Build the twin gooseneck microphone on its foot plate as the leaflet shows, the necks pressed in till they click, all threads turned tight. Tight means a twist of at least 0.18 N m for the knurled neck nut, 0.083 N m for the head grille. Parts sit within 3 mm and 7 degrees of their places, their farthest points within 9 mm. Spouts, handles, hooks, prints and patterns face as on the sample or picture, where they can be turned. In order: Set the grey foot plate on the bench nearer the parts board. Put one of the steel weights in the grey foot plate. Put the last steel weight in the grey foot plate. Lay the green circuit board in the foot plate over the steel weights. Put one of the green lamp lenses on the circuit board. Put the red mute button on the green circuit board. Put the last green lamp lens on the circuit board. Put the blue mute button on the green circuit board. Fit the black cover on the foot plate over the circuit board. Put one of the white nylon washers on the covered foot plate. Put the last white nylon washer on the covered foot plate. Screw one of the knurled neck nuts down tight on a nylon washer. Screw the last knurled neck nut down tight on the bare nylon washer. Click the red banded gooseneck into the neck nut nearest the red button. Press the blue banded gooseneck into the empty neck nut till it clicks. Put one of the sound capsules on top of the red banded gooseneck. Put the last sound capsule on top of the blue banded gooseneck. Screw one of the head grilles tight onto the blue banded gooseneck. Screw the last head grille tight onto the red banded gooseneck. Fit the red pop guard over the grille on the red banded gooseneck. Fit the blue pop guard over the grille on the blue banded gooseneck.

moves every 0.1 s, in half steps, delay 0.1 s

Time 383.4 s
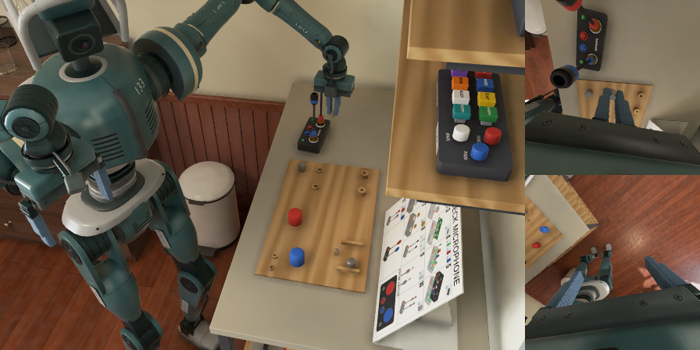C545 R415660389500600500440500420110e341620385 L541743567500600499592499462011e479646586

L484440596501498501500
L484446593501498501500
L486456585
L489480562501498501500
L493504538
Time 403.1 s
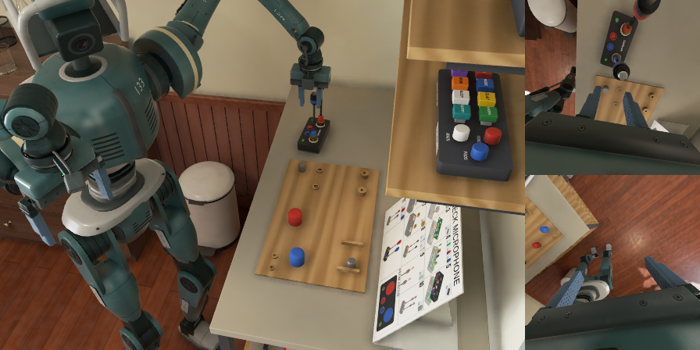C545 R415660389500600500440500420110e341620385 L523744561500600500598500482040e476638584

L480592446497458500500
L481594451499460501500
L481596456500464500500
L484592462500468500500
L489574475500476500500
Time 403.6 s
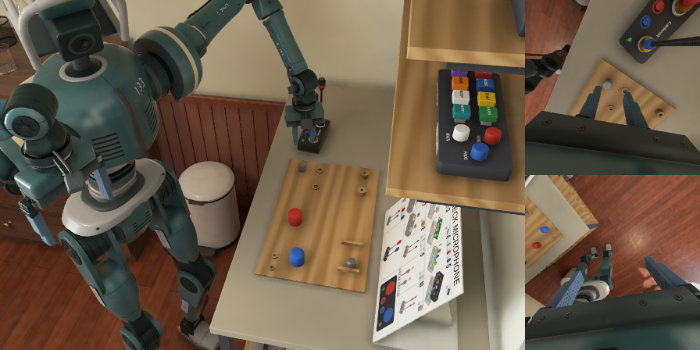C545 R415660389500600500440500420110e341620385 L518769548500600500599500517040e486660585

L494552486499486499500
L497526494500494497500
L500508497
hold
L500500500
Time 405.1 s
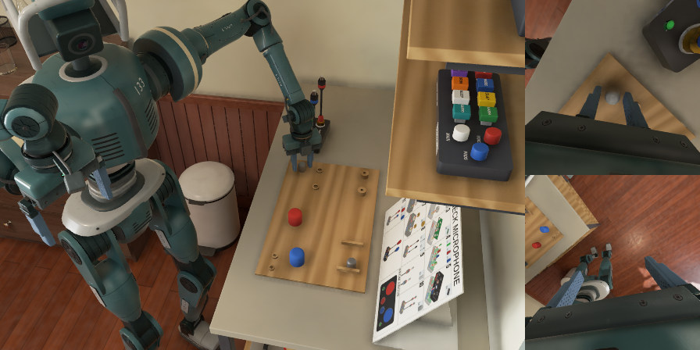C545 R415660389500600500440500420110e341620385 L517786545500600500597500526035e485678587

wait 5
L500500500500500500490
hold
hold
hold
hold
L500482500500498503500
L500460500500496503500
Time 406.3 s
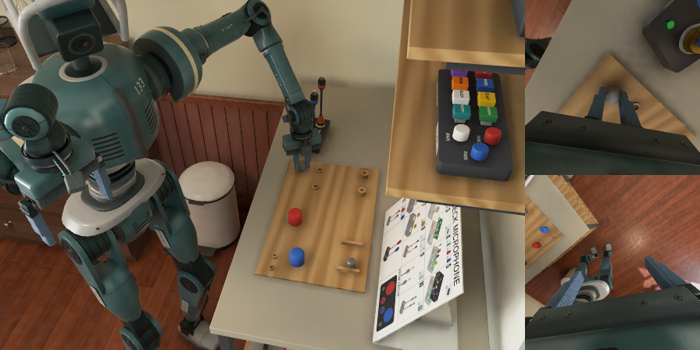C545 R415660389500600500440500420110e341620385 L517785545500600500596500526024e485677587

L501432501499494501500
L500412503499490501500
L503398506499488504500
L503394508499486504500
L504394516497482506500
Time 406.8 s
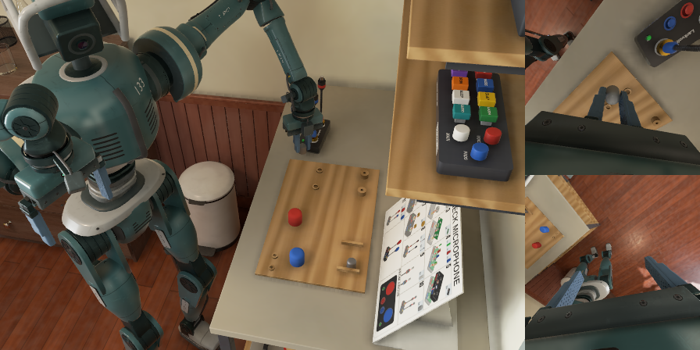C545 R415660389500600500440500420110e341620385 L517762546498600499594503535024e485650583

L507396521497480506500
L509402531497472509500
L510408541496466510500
L513420552492458511500
L516430561492452511500
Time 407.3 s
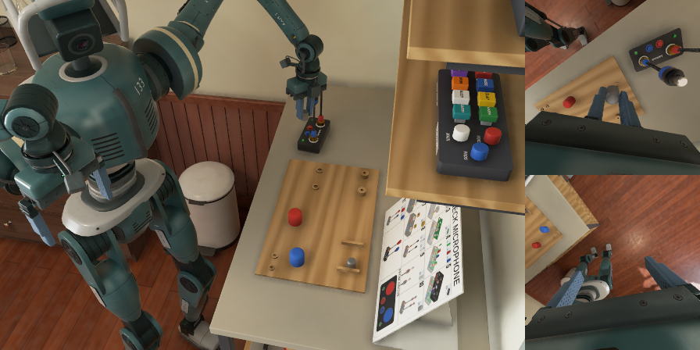C545 R415660389500600500440500420110e341620385 L520736556491599493580511559024e473633583

L517444565490448513500
L519454566489448511500
L520470565489448509500
L519486561490452507500
L513506544492464506500
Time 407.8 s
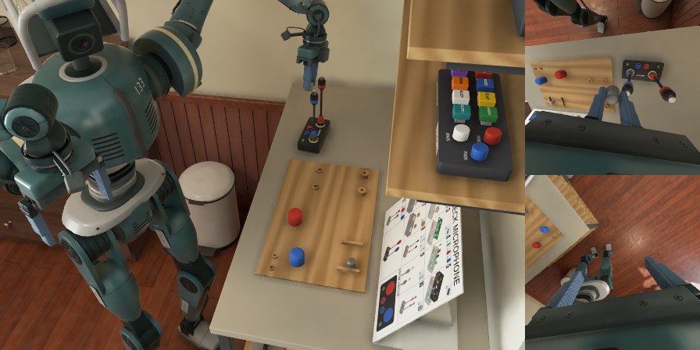C545 R415660389500600500440500420110e341620385 L525726572489597477543525587024e467633587

L506518525494478503500
L503516508
L501506504
L500502500
hold
hold
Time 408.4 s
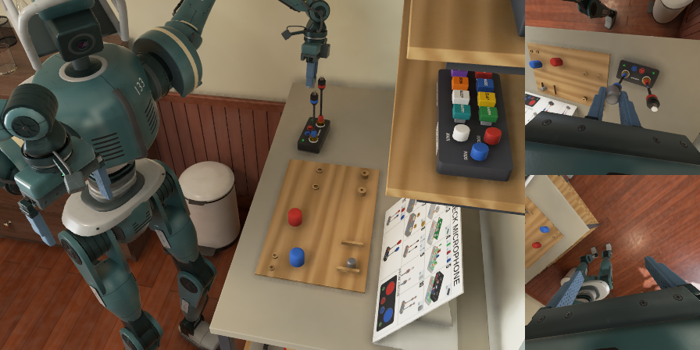C545 R415660389500600500440500420110e341620385 L525728576490596474534528590024e468636588

L504502499
L508504497
L510506499500498500500
L510508499
L510508499
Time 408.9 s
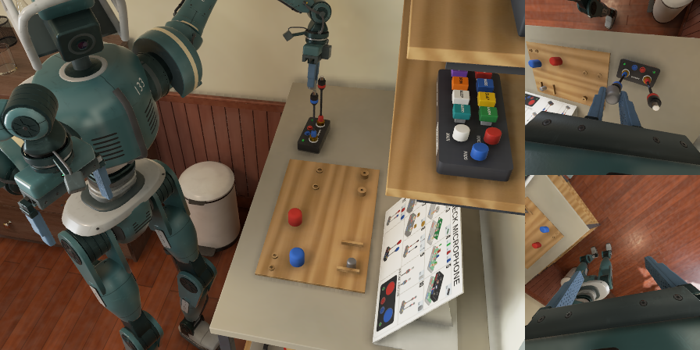C545 R415660389500600500440500420110e341620385 L527729575490596474534528590024e469637588

L508508497
L504508499
L501510499
L500512500
L500512500
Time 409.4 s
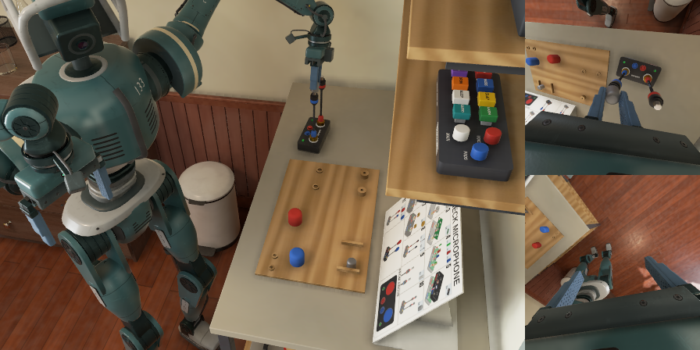C545 R415660389500600500440500420110e341620385 L529732575490596474534528590024e471639588

L501510501
L500510500
hold
L499504499
L499502496
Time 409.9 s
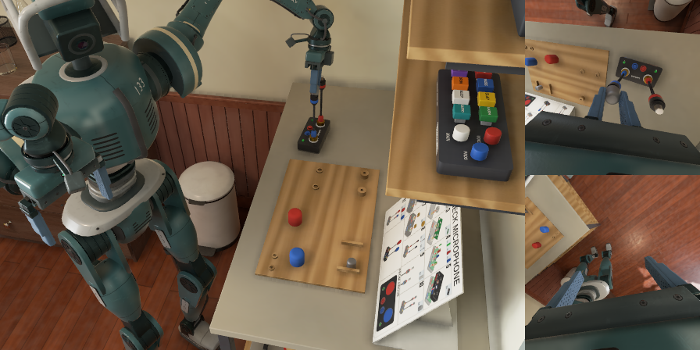C545 R415660389500600500440500420110e341620385 L529734575490596474534528590024e472640588

L497502494
L499502496504500499500
L499504496511502497500
L499504496520502494500
L497504497525500491500
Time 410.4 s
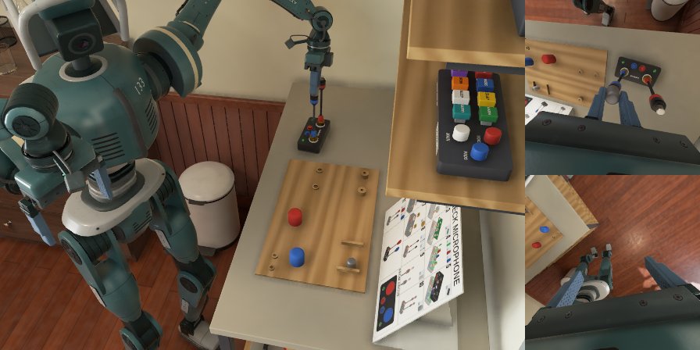C545 R415660389500600500440500420110e341620385 L528735574492598480535522591024e472637586

L499504499528500488500
L499506499527500490500
L500506497517500494500
L500506500
hold
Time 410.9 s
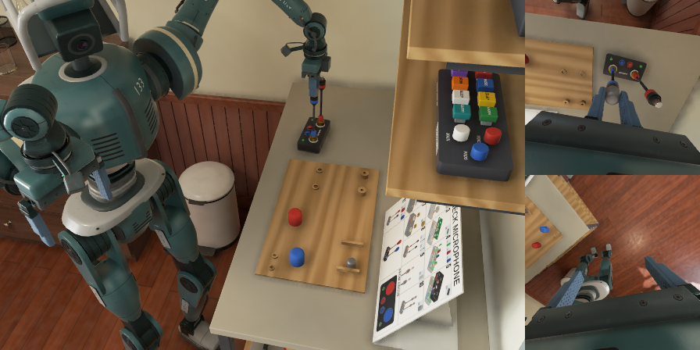C545 R415660389500600500440500420110e341620385 L528735574500600500535500594024e473630580

L500500500
hold
hold
hold
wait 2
L500502500500532500500
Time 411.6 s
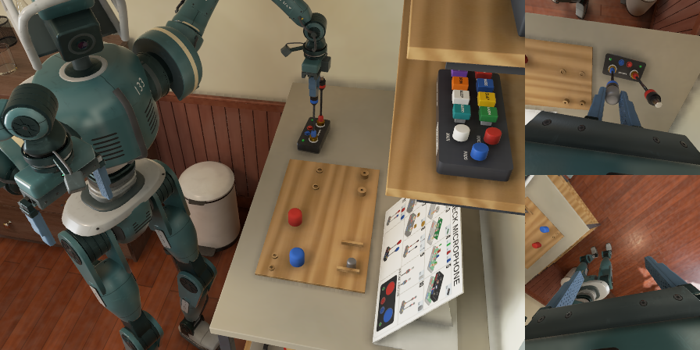C545 R415660389500600500440500420110e341620385 L528735574500600500535500594024e473630580

L500504500500566500500
L499504499500592500500
L500504497500608500500
L500504497500618500500
L500506497500620500500
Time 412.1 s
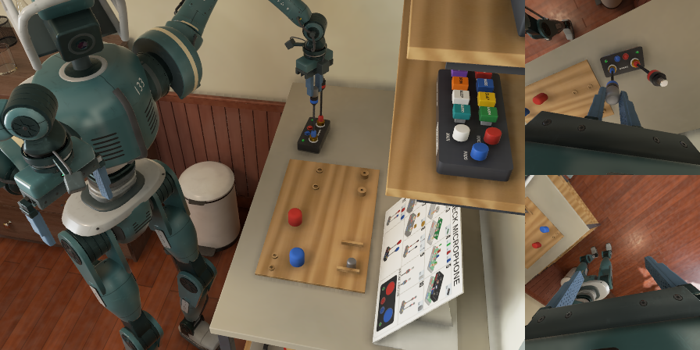C545 R415660389500600500440500420110e341620385 L528735574500600500588500548024e470635586

L500506497499620501500
L500506497499620501500
L500506497500620500500
L499506496500620500500
L500506497499620501500
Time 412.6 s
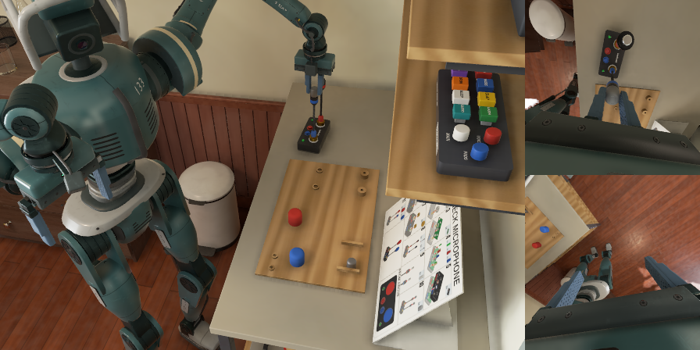C545 R415660389500600500440500420110e341620385 L528735574500600500584500445024e467641591

L500506497499618501500
L500506497499604501500
L499506496500584500511
L499504496500550500500
hold
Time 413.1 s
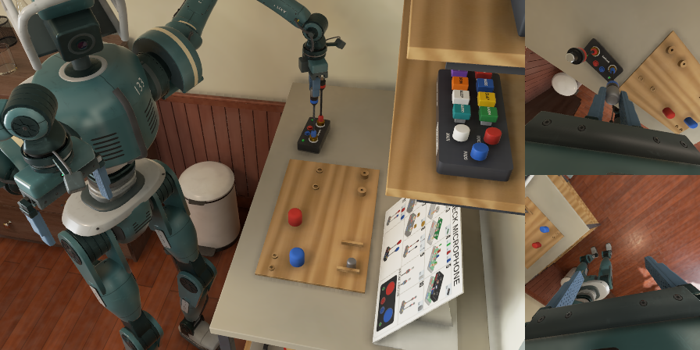C545 R415660389500600500440500420110e341620385 L528736574500600500509500400029e466644593

L501498501
hold
hold
L500498500
hold
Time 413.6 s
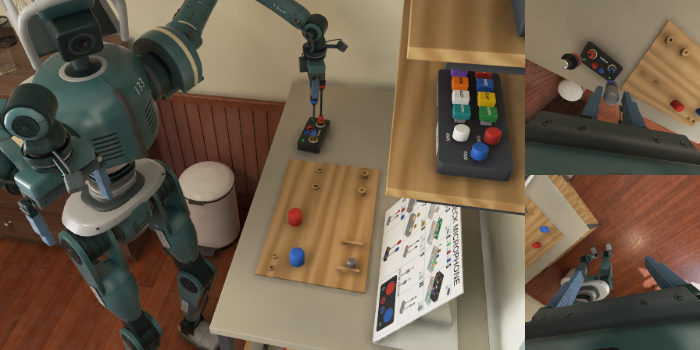C545 R415660389500600500440500420110e341620385 L528735574500600500506500400035e466644593

L500500500500494500500
L500500500500468500500
L500500500500436500500
L500500500500406500500
L500500500500388500500
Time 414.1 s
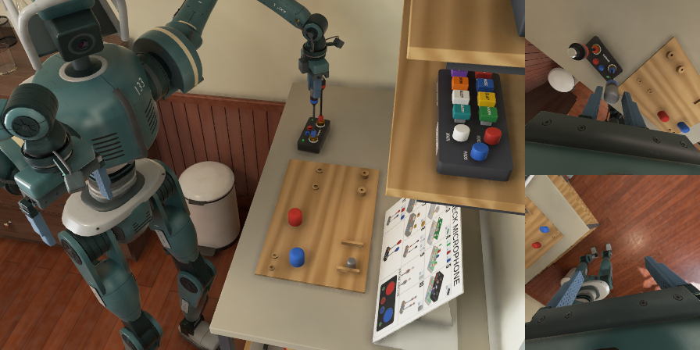C545 R415660389500600500440500420110e341620385 L528735574500600500546500411035e466642592

L500500500500380500500
L501500501500378500500
L501500501500376500500
L500500500500376500500
L500500500501378499500
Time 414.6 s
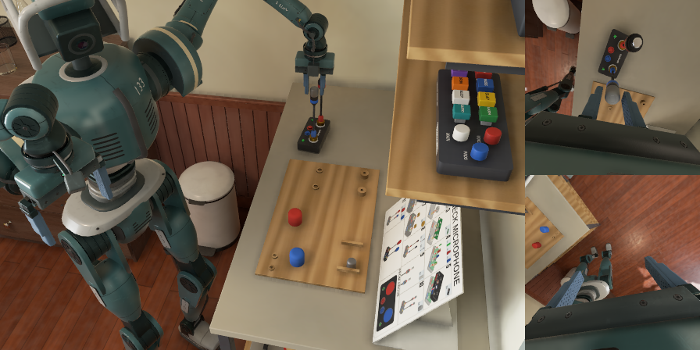C545 R415660389500600500440500420110e341620385 L528735574499600500600501502035e469637588

L499500501501378499500
L500500500500376500500
L500500500499376499500e517472469
L501500501499378499500
L500500500500378500500
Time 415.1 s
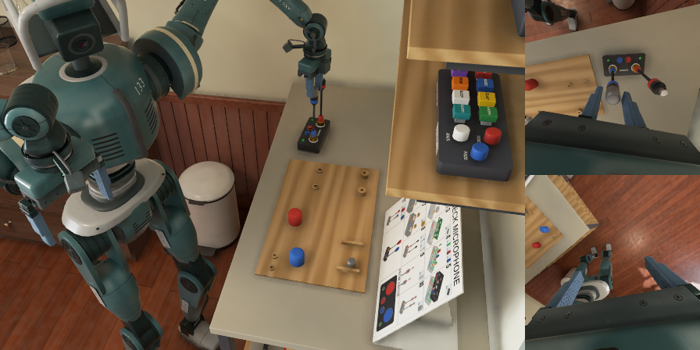C545 R415660389500600500440500420110e341620385 L528735574500600500542500591035e473631581

L500498500500378500500
L499500501501378499500
L499500501500378500500
L500500500500378500500
L500498500500378500500
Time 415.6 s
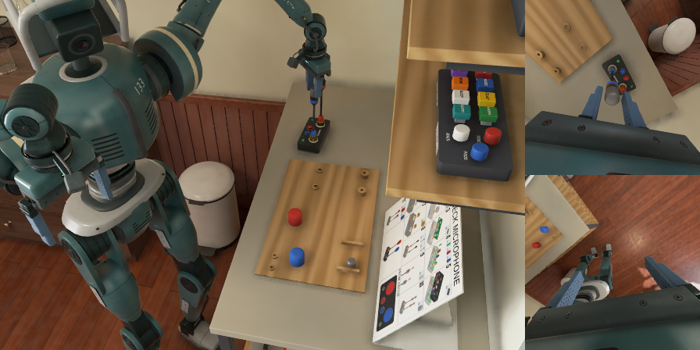C545 R415660389500600500440500420110e341620385 L528735574500600500437500578035e479624570

L500500500500378500500
L499500501500376500500
L499500501501376499500
L500500500501378499500
L500500500500382500500
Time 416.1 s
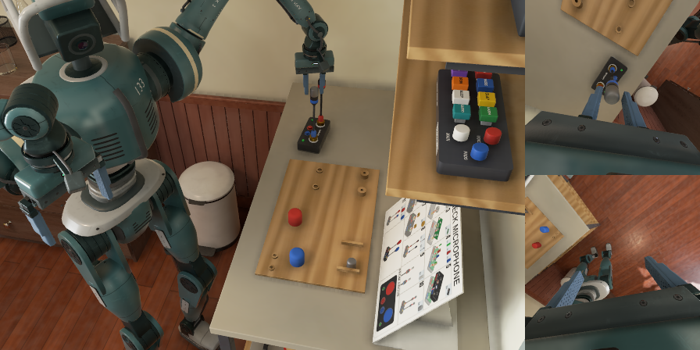C545 R415660389500600500440500420110e341620385 L528735574500600500403500477035e485621557

L500500500500396500500
L500500500500416500481
L500500500500452500500
hold
L500500500500498500500
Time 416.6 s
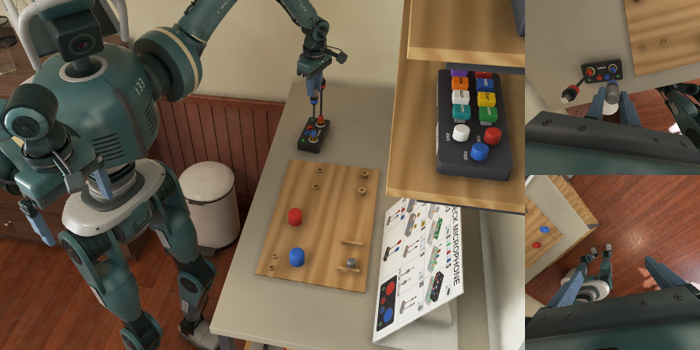C545 R415660389500600500440500420110e341620385 L528735574500600500434500425025e489621550

hold
hold
hold
L500500500500500500490
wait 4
L500500500500532500500
L500500500500564500500
L500500500500590500500
L500500500499606501500
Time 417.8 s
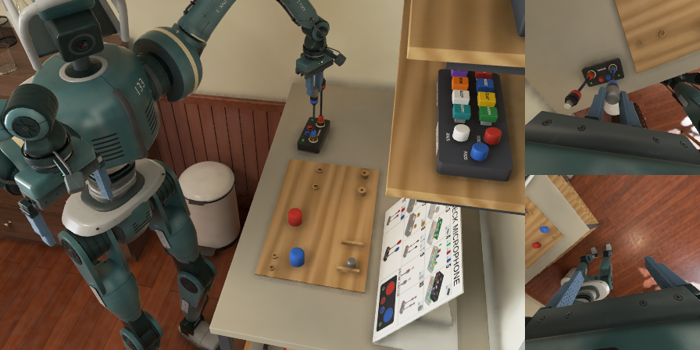C545 R415660389500600500440500420110e341620385 L528735574500600500415500448024e487621554

L499500499499614501500
L499500499499616501500
L499500499499616501500
L499500499499614501500
L499500499499614501500
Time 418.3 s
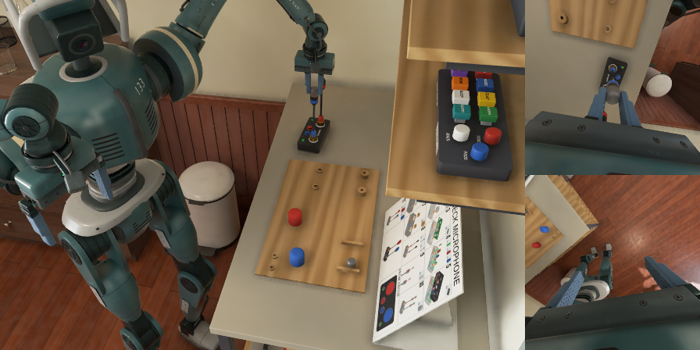C545 R415660389500600500440500420110e341620385 L528735574500600500412500548024e480623567

L499500499500616503500
L499500499501616501500
L499500499500614500500
L499502499499614501500
L499502499500616503500
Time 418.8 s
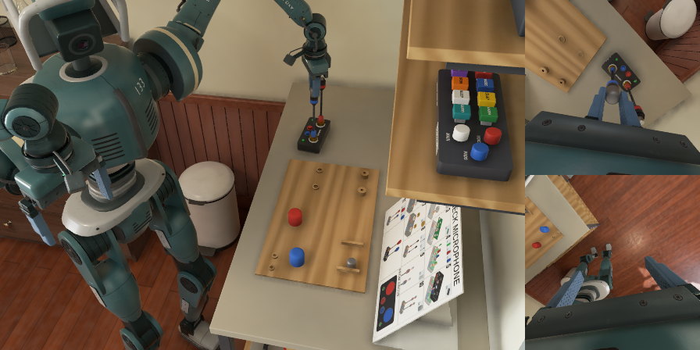C545 R415660389500600500440500420110e341620385 L528735574500600500498500600024e474629578

L499502499501616501500
L499502499500616500500
L500502500500616500500
L500502500500616500500
L500502500500614500500
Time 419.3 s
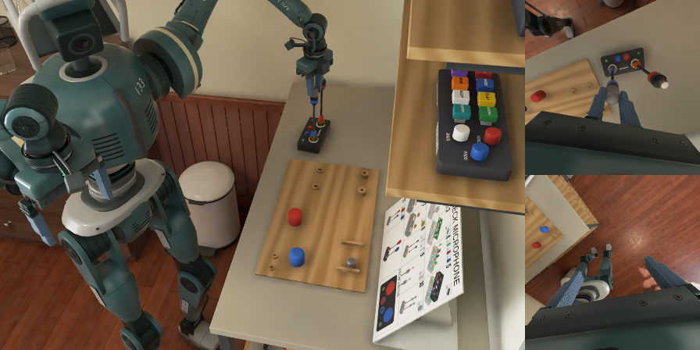C545 R415660389500600500440500420110e341620385 L528735574500600500586500551024e470636586

L500502500500610500500
L500502500500584500500
L500502500500556500500
L501502499500542500500
L501502499500538500500
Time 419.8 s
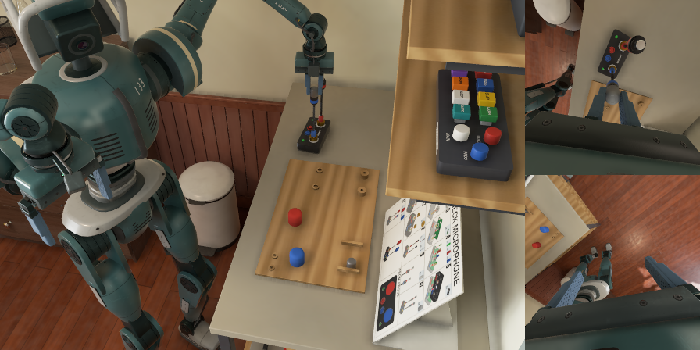C545 R415660389500600500440500420110e341620385 L528735574500600500597500477024e468639590

L501502499500538500500
L500502500500540500500
L500502500500552500500
L501502499500560500511
L501502499500542500500
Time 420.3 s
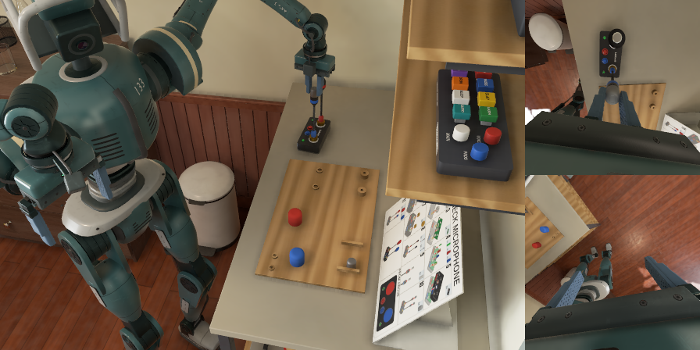C545 R415660389500600500440500420110e341620385 L528735574500600500579500439024e467641591

L500500500500516500500
hold
L500498500500500500500
hold
L500502500500494500500
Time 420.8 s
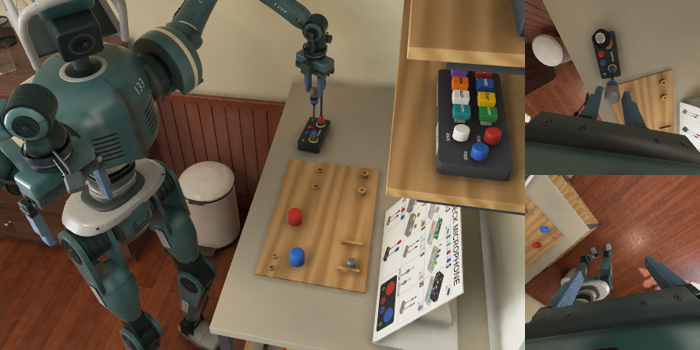C545 R415660389500600500440500420110e341620385 L528735574500600500571500429035e467642591

L500502500500468500500
L500500500500436500500
L500498500500406500500
L500500500500388500500
L501500501500378500500
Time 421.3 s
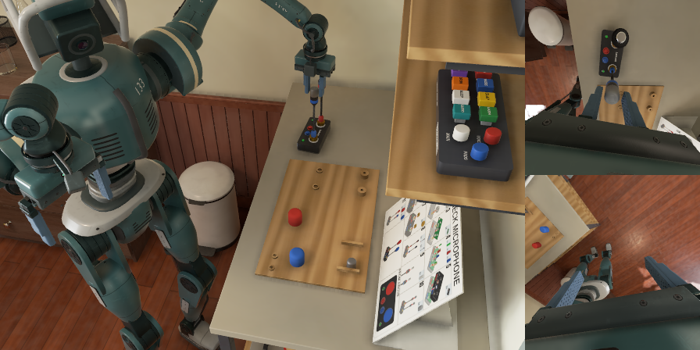C545 R415660389500600500440500420110e341620385 L528736574499600500597500474035e468639589

L501500501501376499500
L500500500501378499500e514470474
L497500500500378500500
L500500500500376500500
L501500501500376500500
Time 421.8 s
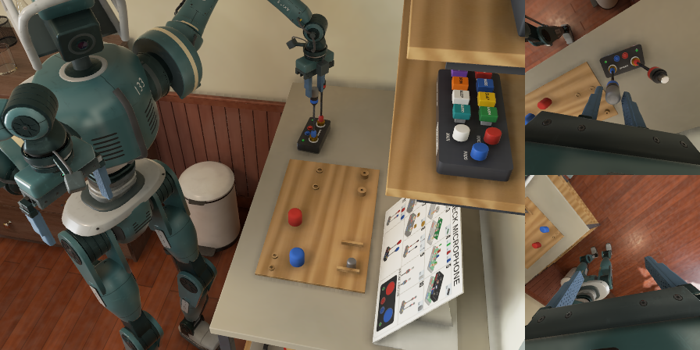C545 R415660389500600500440500420110e341620385 L528736574499600500566500576035e472632583

L500500500499378499500
L499498501501378499500
L499498501500378500500
L500500500500378500500
L500500500500378500500
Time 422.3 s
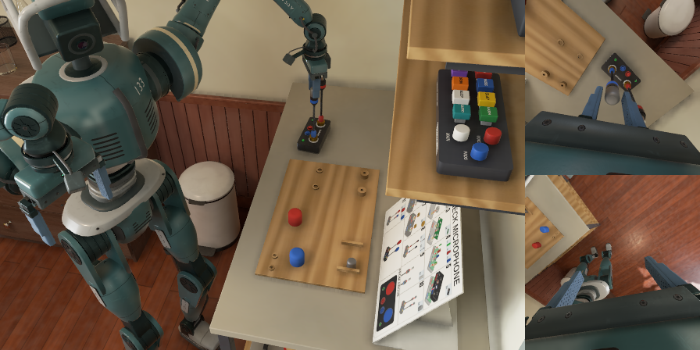C545 R415660389500600500440500420110e341620385 L528735574500600500461500592035e477626573

L500500500501378499500
L500500500501378499500
L499500501500378500500
L499500501500378500500
L500500500500378500500
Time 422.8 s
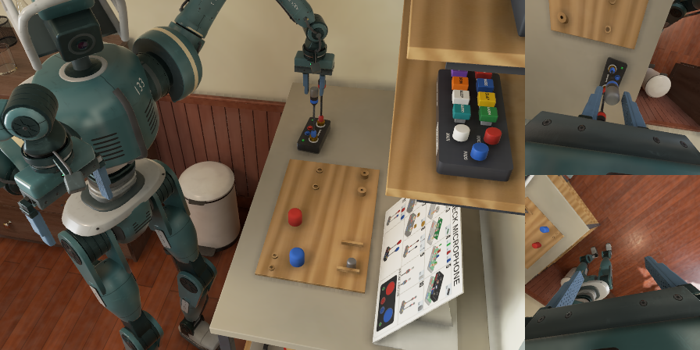C545 R415660389500600500440500420110e341620385 L528736574500600500400500505035e484622561

L500500500500378500500
L500498500501378499500
L500500500501378499500
L500500500499380499500e514502472
L501500501499394499500e507502487
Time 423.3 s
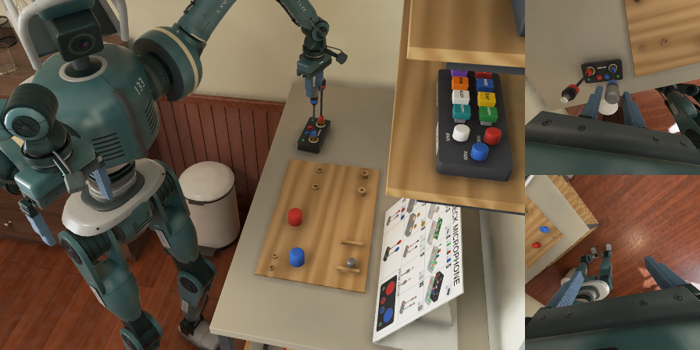C545 R415660389500600500440500420110e341620385 L528736574500600500452500412035e490621549

L500500500500416500481
L500500500500452500500
hold
L500500500500498500500
hold
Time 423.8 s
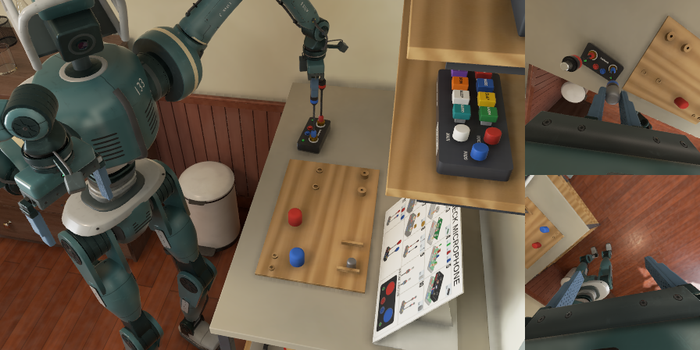C545 R415660389500600500440500420110e341620385 L528736573500600500500500400024e491622546

hold
hold
hold
L500500500500530500500
L500500500500562500500
L500500500500590500500
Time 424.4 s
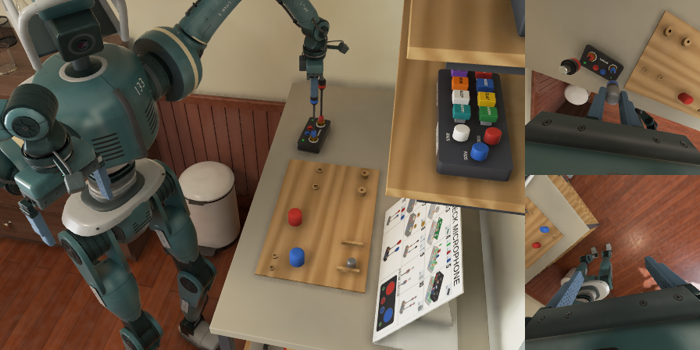C545 R415660389500600500440500420110e341620385 L528736573500600500479500402024e490622548

L500502500500604500500
L500502500500612500500
L500502500500612500500
L500502500499612501500
L499504499500612503500
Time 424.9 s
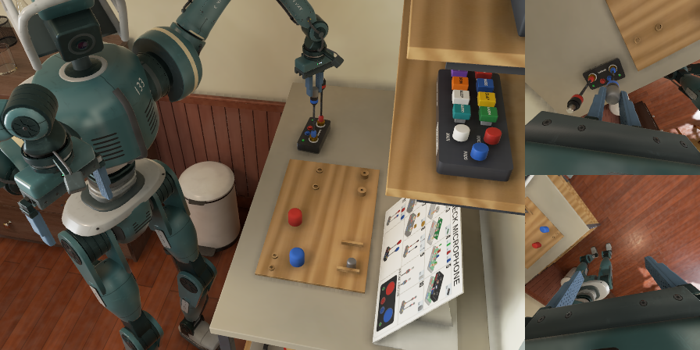C545 R415660389500600500440500420110e341620385 L528736574500600500407500464024e484622560

L499504499501614501500
L499504499499614501500
L499504499499612501500e474520553
L499506499499612501500
L499506499500612503500
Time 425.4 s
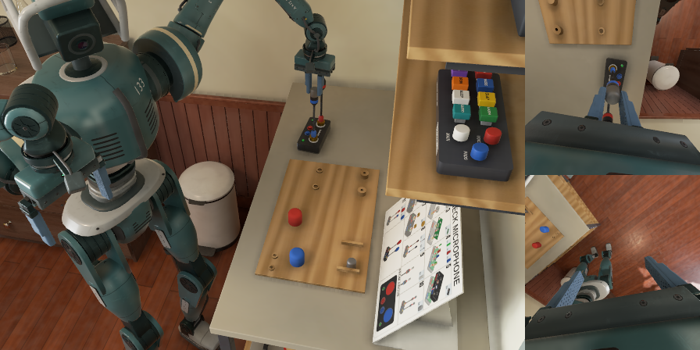C545 R415660389500600500440500420110e341620385 L528736574500600500422500562024e478625572

L499506499500612503500
L499506499499612501500
L499508499499614501500
L497508497500614500500
L499508499500612500500
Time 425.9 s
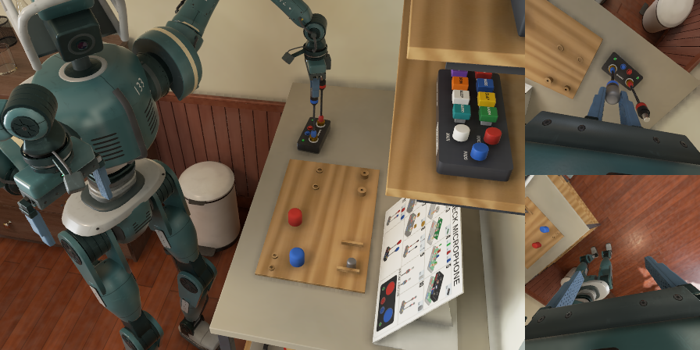C545 R414660389500600500440500420110e341620385 L528736574500600500513500599024e473632582

L499508499500612503500
L499508499500610503500
L499510499500598500500
L499510499500580500500
L499510499500560500500
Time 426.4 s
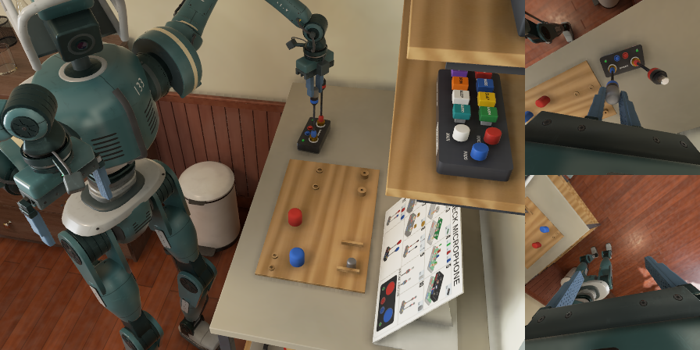C545 R414660389500600500440500420110e341620385 L528736574500600500587500550024e469637588

L499510499499546501500
L499510499500546500500
L499510499500552500500
L499510499500556500500
L499510499500558503500
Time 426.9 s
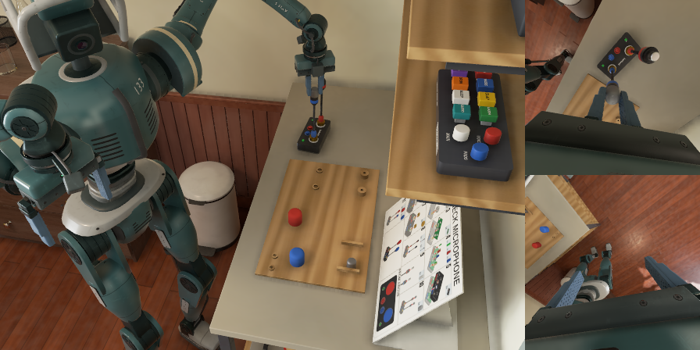C545 R414660389500600500440500420110e341620385 L528736574500600500600500505024e468639590

L499510499500558503500
L499510499500558500500
L499510499500558500500
L499510499500556500500
L499510499499548501500
